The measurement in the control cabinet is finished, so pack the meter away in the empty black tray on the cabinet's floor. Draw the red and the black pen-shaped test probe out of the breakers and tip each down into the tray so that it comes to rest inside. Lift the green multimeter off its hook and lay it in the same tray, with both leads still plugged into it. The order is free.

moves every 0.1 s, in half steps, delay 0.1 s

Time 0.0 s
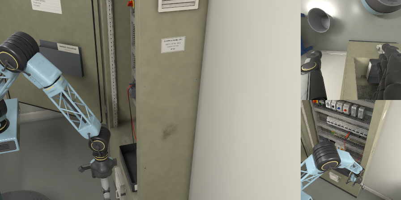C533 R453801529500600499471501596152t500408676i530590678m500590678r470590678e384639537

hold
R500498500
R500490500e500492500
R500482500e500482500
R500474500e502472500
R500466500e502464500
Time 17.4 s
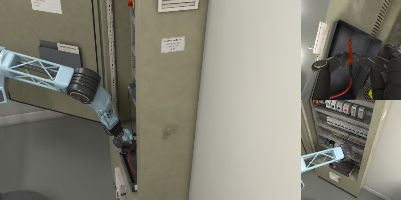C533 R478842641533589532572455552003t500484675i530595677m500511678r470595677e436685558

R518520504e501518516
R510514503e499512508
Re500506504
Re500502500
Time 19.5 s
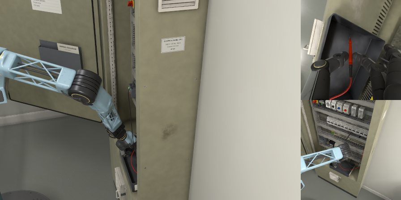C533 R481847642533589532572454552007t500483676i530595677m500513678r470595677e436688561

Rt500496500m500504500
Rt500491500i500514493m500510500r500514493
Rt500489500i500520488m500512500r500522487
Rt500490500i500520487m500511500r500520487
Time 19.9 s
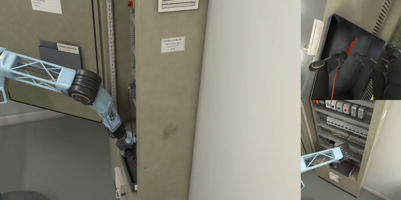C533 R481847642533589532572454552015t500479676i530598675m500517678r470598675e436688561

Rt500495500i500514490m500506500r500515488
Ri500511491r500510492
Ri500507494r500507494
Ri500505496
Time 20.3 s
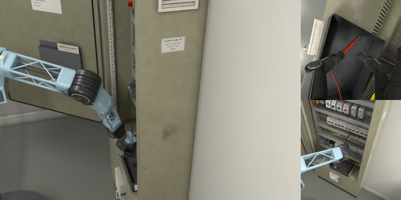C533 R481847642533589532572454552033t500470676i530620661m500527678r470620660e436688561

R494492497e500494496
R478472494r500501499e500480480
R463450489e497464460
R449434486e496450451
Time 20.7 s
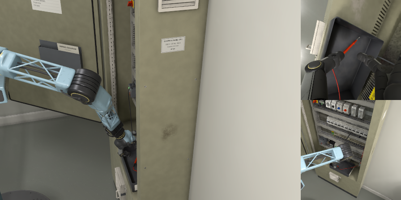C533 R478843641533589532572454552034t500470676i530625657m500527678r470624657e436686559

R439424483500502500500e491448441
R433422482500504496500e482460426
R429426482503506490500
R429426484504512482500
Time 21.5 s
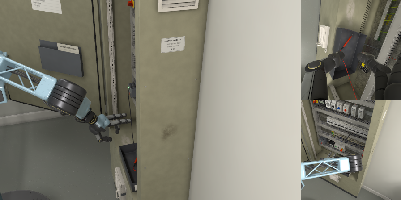C533 R452808635555578530568438539034t500470676i530625657m500527678r470624657e426680527

R482402494507520468500e477528468
R484402497507520468500e484528481
R484404497507520468500e489530489
R486406495507520468500e494530499
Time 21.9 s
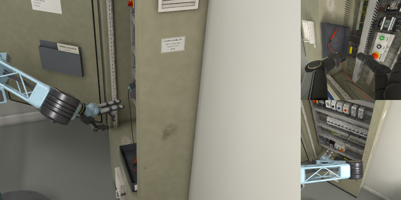C533 R449786633574562525557422526034t500470676i530625657m500527678r470624657e421684519

R491406493507520468500e497530508
R499408490507522468500e501530512
R505412486507522466500e505526514
R513414485507520466500e504522518
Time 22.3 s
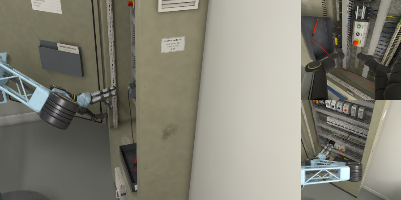C533 R447765631589543516541410514034t500470676i530625657m500527678r470624657e419689518

R519416484507520468500e507514517
R528420478507522468500e509508517
R536422475507522466500e509504515
R542424474507520466500e498514502
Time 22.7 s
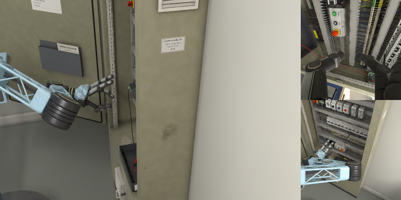C533 R451748627597524506524403505034t500470676i530625657m500527678r470624657e420691521

R545424472507520468500e475546482
R547424470507522468500e458576470
R547426470507520468500e469556483
R545430470507520468500e492520499
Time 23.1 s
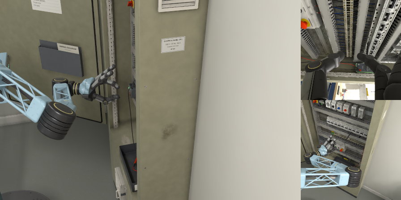C533 R462729620599500490499400496034t500470676i530625657m500527678r470624657e415699517

R540436473507518470500e498514504
R532450481504514476500e500512504
R521468488501510484500e502506502
R510484495501504492500e504496504
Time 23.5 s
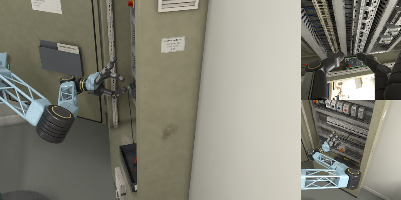C533 R470715614596482478480402493034t500470676i530625657m500527678r470624657e414703517

Re502498502
hold
hold
R523496494
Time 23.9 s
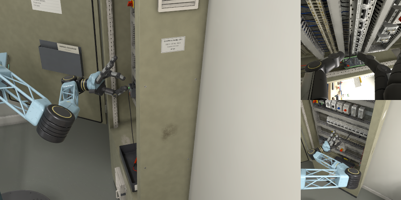C533 R470714614595480477478403493034t500470676i530625657m500527678r470624657e414703517

R545492488500498500500e484500479
R558488483500496502500e472512472
R558488483e475510470
R549488486500496502500e486496479
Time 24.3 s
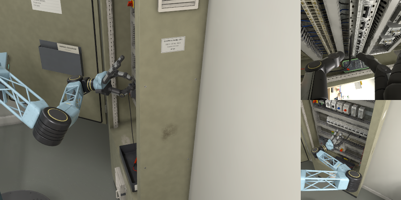C533 R478713611596481478479403493034t500470676i530625657m500527678r470624657e411704513

R539492489e493486483
R531494491e497486490
R527494492e499490494
R526494496e500492496
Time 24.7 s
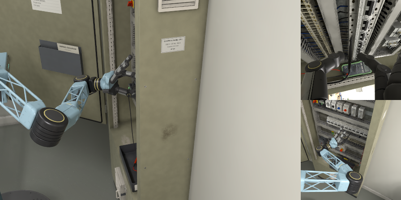C533 R488710609596482479480402493034t500470676i530625657m500527678r470624657e409702510

R524494496e502492498
R514498497e500496498
hold
hold
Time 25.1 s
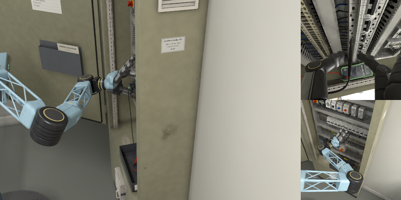C533 R493710608596482479480402493034t500470676i530625657m500527678r470624657e410701510

hold
Rt500502500m500498500
Rt500505500m500495500
Rm500495500
Rt500505500m500495500
Rt500505500m500495500
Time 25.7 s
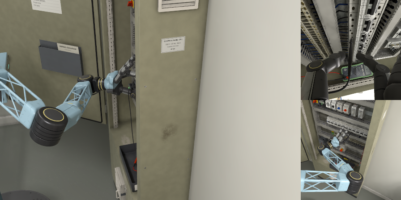C533 R492710608596482479480402493028t500473676i530625657m500524678r470624657e410701510

Rt500505500m500495500
Rt500505500m500495500
Rt500505500m500495500
Rt500505500m500495500
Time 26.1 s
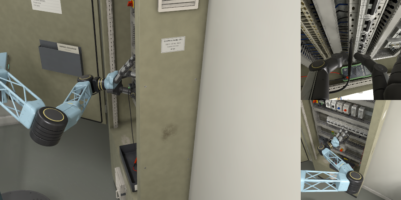C533 R492710608596482479480402493015t500479676i530625657m500518678r470624657e410701510

Rt500505500m500495500
Rt500505500m500495500
Rt500501500m500498499
Rt500505498i500498501m500490496r500497503
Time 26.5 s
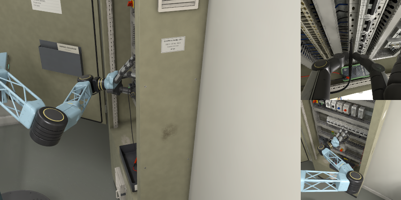C533 R492710608596482479480402493007t500483676i530625657m500514679r470624657e410701510

Rt500510495i500495505m500482491r500495505
Rt500514493i500493506m500478489r500493506
Rt500513494i500492506r500492506
Rt500514494i500492506r500492506
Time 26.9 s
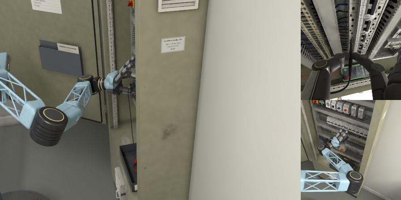C533 R493710608596482479480402493004t500485676i530621660m500512678r470621660e410701510

Ri500492506r500492506
Ri500492505r500492505
Ri500492505r500492505
Ri500492505r500492505
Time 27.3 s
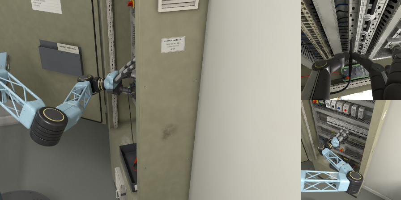C533 R492710608596482479480402493003t500485675i530610669m500512678r470610668e410701510

Ri500492505r500492505
Ri500494503r500493504
hold
hold
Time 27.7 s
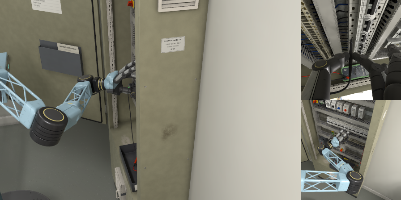C533 R492710608596482479480402493003t500485675i530600674m500512678r470600674e410701510

Ri500497501r500498501
hold
Ri500496501
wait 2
Re508482501
Re516466505
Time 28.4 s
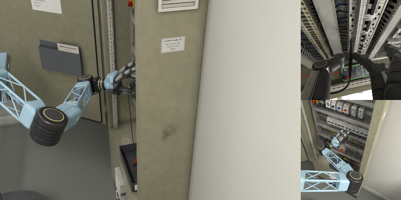C533 R492710608596482479480402493003t500485675i530594676m500512678r470597676e410701510

Re517464508
Re517464508
Re517462508
R488502497e502488498
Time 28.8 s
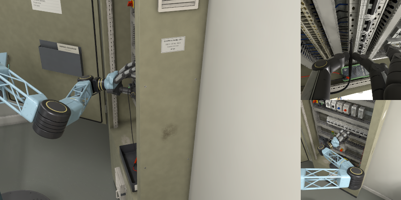C533 R492710608596481479480402493003t500485675i530594676m500512678r470597676e413693511

R471506491e487514489
R457510486e481518482
R455510486e491498487
R449514490498498502500e497484492
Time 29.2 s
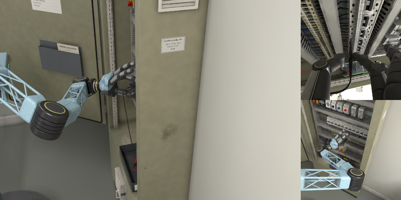C533 R487711606596482480480402493003t500485675i530594676m500512678r470597676e412693509

R438520495498496502500e495494494
R428530502498494504500e491508491
R417544509495490508500e489516491
R424560522493482511500e491512493
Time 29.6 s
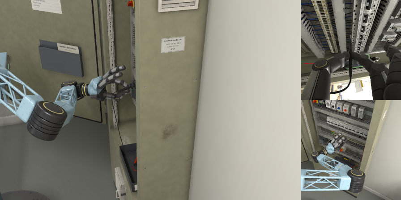C533 R471717605597484484483402494003t500485675i530594676m500512678r470597676e410692507

R441572535491476515500e494508497
R458580545490474517500
R466586549490472519500
R470588550488470519500
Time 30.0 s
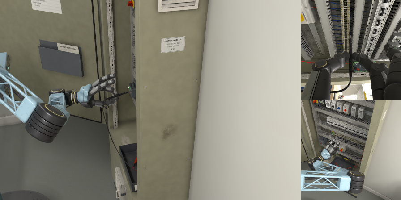C533 R459733613600494502494400499003t500485675i530594676m500512678r470597676e409694506

R472586550488468519500e510486505
R476586544490468519500
R483586537490468521500
R489588531488468521500e516460505
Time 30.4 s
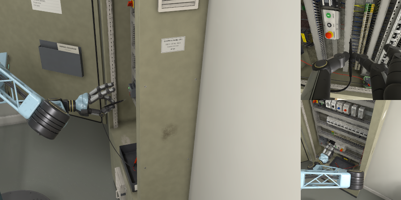C533 R453753624597508525507400507003t500485675i530594676m500512678r470597676e412692509

R494588528488468521500e515460507
R500588518488468521500e513458507
R505588512488468521500e515454509
R509588507488468521500e517454514
